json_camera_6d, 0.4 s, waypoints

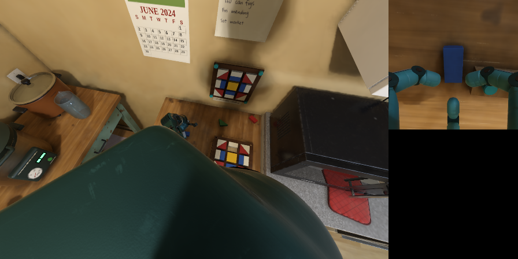R -83 16 910, 0 46 89, -63 69 -36, 40, tips 0 -29 137, 24 14 137, -24 14 136. Base. Head 54 62. Camera 846, 0 -46 -89
{"arm": {"position": [-0.083, 0.016, 0.910], "rotation": [0.780, 0.555, -0.288, -0.625, 0.691, -0.363], "gripper": 0.040, "thumb": [0.000, -0.029, 0.137], "index": [0.024, 0.014, 0.137], "middle": [-0.024, 0.014, 0.136]}, "base": [0.000, 0.000, 0.000], "head": [0.937, 1.089]}

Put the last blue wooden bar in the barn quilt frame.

{"arm": {"position": [-0.083, 0.025, 0.928], "rotation": [0.780, 0.556, -0.286, -0.625, 0.691, -0.363], "gripper": 0.040, "thumb": [0.000, -0.029, 0.136], "index": [0.024, 0.014, 0.137], "middle": [-0.025, 0.014, 0.136]}, "base": [0.000, 0.000, 0.000], "head": [0.936, 1.089]}
